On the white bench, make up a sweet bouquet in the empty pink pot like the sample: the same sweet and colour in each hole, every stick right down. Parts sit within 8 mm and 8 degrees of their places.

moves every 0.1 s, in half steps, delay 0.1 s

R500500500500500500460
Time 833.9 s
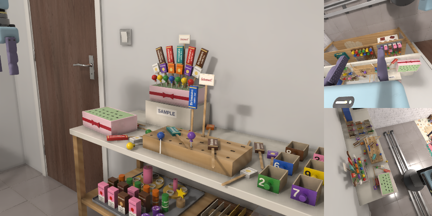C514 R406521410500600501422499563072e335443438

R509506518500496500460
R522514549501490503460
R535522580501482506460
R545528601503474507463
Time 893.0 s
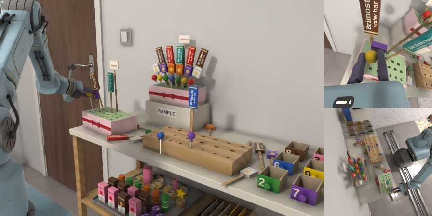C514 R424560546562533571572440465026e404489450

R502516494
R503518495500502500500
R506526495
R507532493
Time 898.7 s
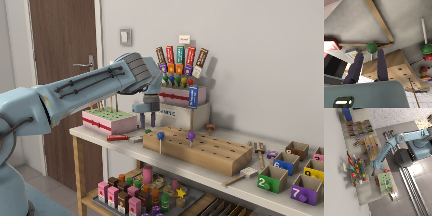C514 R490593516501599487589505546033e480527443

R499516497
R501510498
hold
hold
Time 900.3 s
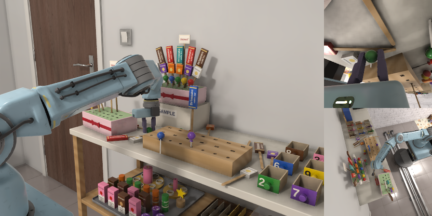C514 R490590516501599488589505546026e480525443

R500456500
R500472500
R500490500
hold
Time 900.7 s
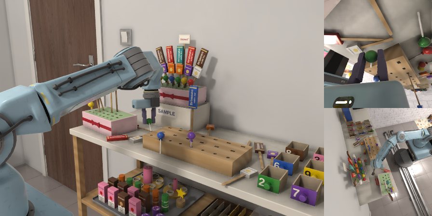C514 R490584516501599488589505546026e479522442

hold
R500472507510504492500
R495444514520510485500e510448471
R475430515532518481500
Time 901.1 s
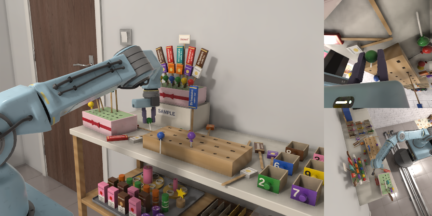C514 R490580517505600492590499544026e480516440

R451436515542526480500
R431438513547528484500
R419444513549524488500
R413452514550518490500e468418469
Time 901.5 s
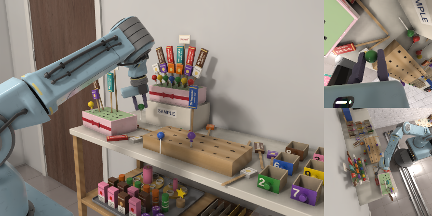C514 R478566520520596521595476522026e478496430

R407456516551512493500e460428477
R406460521547504495500e457444488
R409464528543496498500
R412468534540488498500
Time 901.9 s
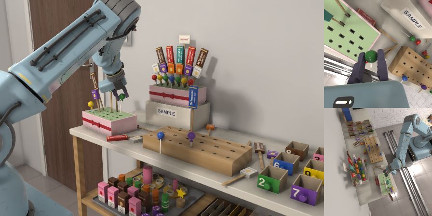C514 R458557524527582551594466504026e469483427

R418472536538484497500e477490509
R425478539537480499500e495510514
R433484542534476499500e509526518
R442490543533474498500e524542521
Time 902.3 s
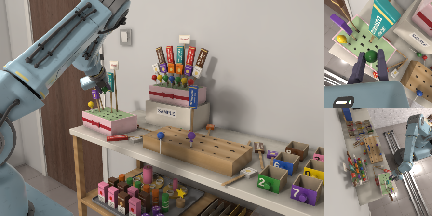C514 R441551532520564574593464506026e467484430

R449498543532472500500
R464512536527474499500
R476524528522478500500
R489534517514484500500
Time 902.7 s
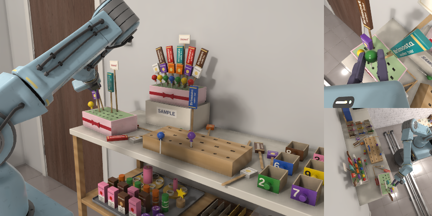C514 R431552540504546589591461516026e474497435

R499538509509492501500
R499524504504496501500
hold
R500500500
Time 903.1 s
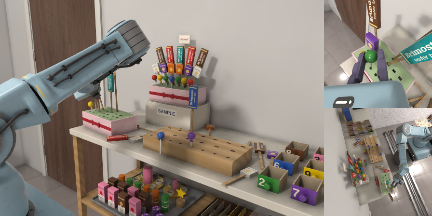C514 R430558542498541591590461519026e478505437

hold
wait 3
R503500499
hold
hold
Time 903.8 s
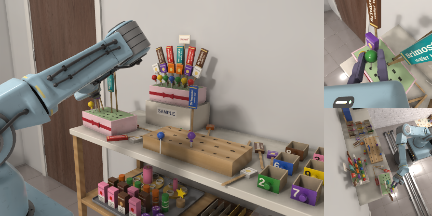C514 R431558542499541591590461519026e478505437

hold
R498506499
R498514496
R498518496
R501520496
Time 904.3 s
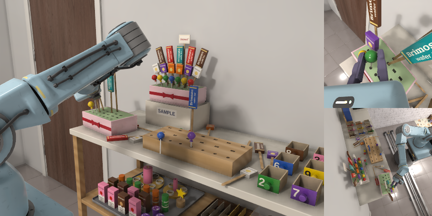C514 R431560541499541591590461519026e478507437

R502528497
R502534497
R503536495
R503534495
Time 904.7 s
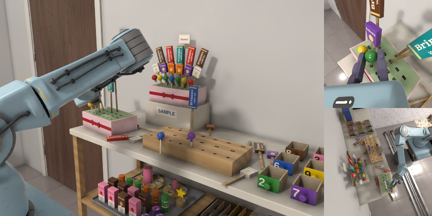C514 R431566541499541591590461519026e480512438

R502524497
R500512500
hold
hold
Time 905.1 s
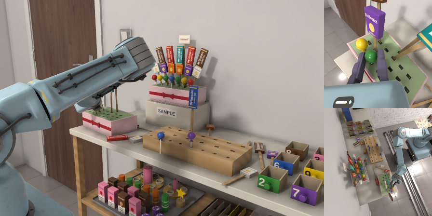C514 R431570540499541591590461519026e481515439

R500502500500500500510
R500502500500500500504
hold
hold
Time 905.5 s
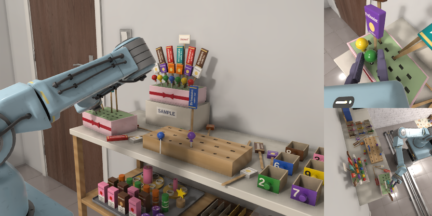C514 R431571540499541591590461519030e481515439

R501498498
R501492488
R502486475
R501482462
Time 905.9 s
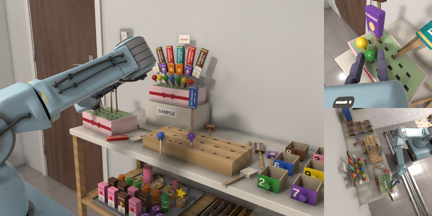C514 R432569537499541591590461519030e482514437

R503478453498498499500
R510466449495486489500
R519460447491470477500
R531476454486460464500
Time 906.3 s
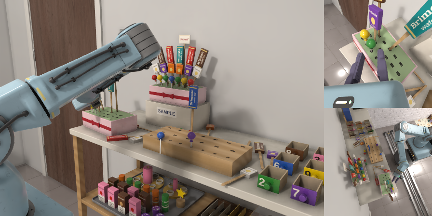C514 R434562527492544589584454530030e485501427

R544498464482456452483
R551514472481454446500
R553520475480454448500
R556524478477456448500
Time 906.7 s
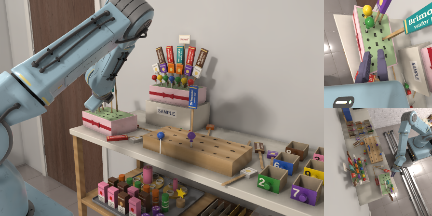C514 R445565519483562576542434563013e478485421

R561522474475456447500
R561524471473456448500
R561526471470458451500
R562526472468458451500
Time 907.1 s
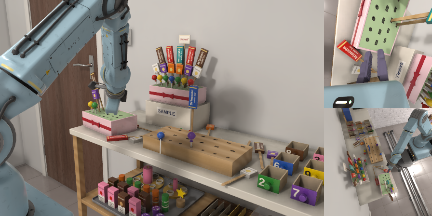C514 R456570514487579560499440580013e463474424

R565526472463460451500
R565530472462462450500
R561534474461464454500
R559542477460468459500
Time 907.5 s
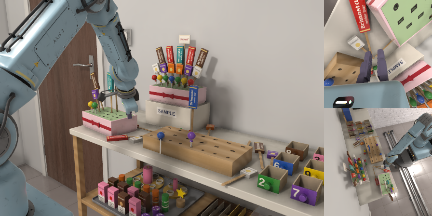C514 R471577508505594534457471585013e449474433

R551546486464476464500
R535552495474484475500
R521552502483492486500
R508534503
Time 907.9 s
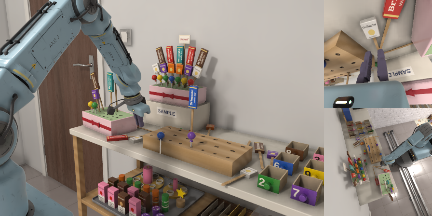C514 R479587506519597516442498582013e443483443

R501512503
hold
R500502500
hold
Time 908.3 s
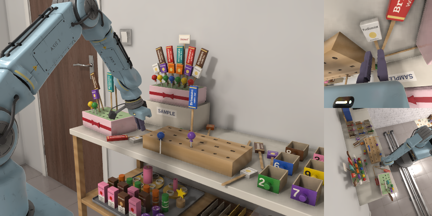C514 R479588506520597516442499582013e443484444

hold
R499506502
R499514502
R504528505
R508540506
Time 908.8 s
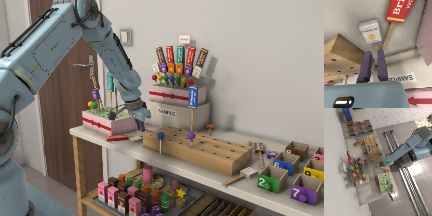C514 R479590506520597516442498582013e444486445

R508540506
R505528506
R503516502
R502510501
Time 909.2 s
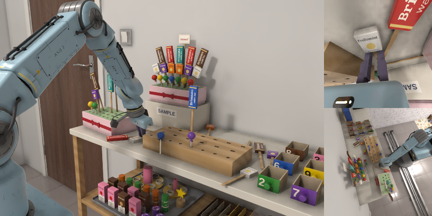C514 R481598508520597516442498582013e445491448

hold
hold
R500500500498500499487
hold
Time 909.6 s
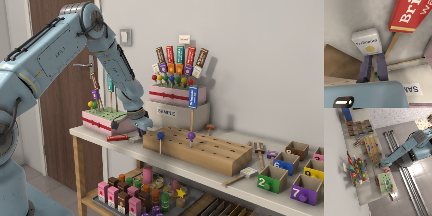C514 R481599508520597516443499582013e445491448

R500500500500500500500
hold
hold
hold
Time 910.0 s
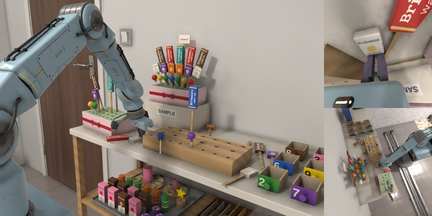C514 R481599508520597515443499582007e445491448

hold
R500492500
R500484500
R500472500
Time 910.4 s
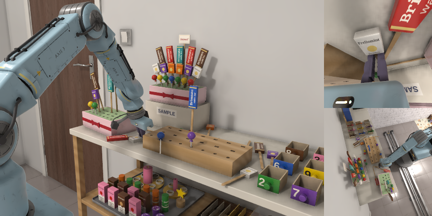C514 R481597508520597515442499582006e445490448

R500462500
R500454500
R501454498
R500470500
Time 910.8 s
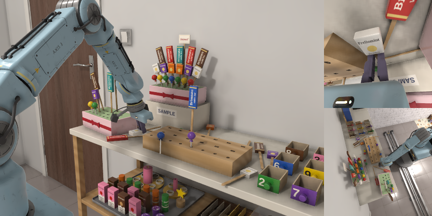C514 R481589508520597515442499582006e444485444

hold
hold
hold
R504470505496490495500
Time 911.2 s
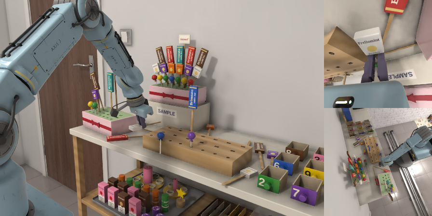C514 R481587508520597515442499582006e444484444

R505442511488476489500
R489434512480460484500
R472444510473448479500
R459450511472442476500
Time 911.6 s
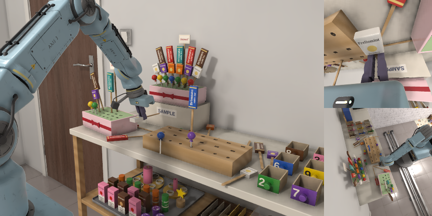C514 R480576510526596510426513566006e439480442

R456456509470440477500
R450462510468440476500
R447464510468440476500
R446468512468442476500
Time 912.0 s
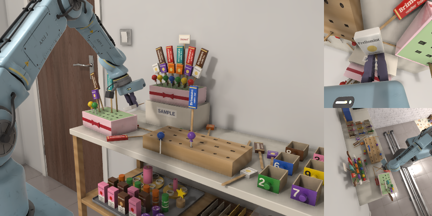C514 R469566512540592504410538522006e428478442

R447468515468442476500
R442468518469442474500
R440466520467442473500
R440468524469442471500
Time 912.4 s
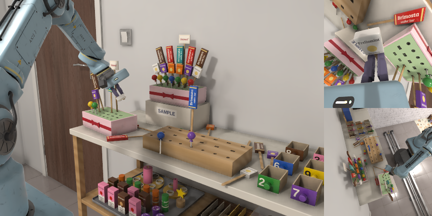C514 R457559515555584504420553472006e417477442

R438468531471442471500
R435468538471442471500
R435468545471442468500
R436472548472444466500
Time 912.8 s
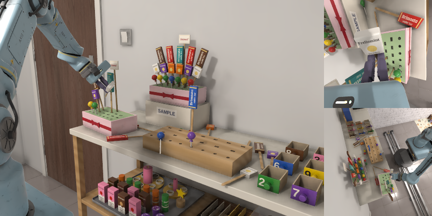C514 R444552522568572514455556431006e406478443

R436476551473446465500
R439482555471446464500
R441486559473448462500
R443492563472448459500
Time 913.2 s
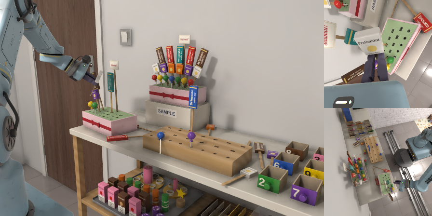C514 R430548534576557531503544410006e396483445

R447500561473450458500
R454508561472452456500
R461512558471456454500
R471520557469458450500
